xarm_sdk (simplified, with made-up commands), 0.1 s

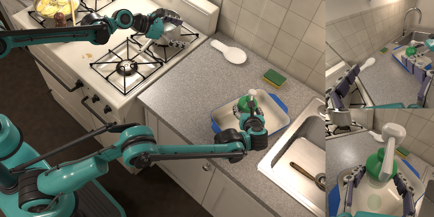R 816 -434 132, 67 50 -55, 60 -80 0, 74. L 780 -111 353, 74 -54 -41, -59 -81 0, 116. Camera 79 -660 1192, 39 37 -84, 69 -72 0
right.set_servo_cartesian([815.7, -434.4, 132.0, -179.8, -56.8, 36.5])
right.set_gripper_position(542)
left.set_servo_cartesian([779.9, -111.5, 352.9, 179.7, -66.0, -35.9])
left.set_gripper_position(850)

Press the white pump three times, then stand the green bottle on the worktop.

right.set_servo_cartesian([814.7, -431.5, 137.7, -179.7, -57.1, 36.4])
right.set_gripper_position(495)
left.set_servo_cartesian([780.3, -103.6, 355.8, 179.8, -66.0, -35.9])
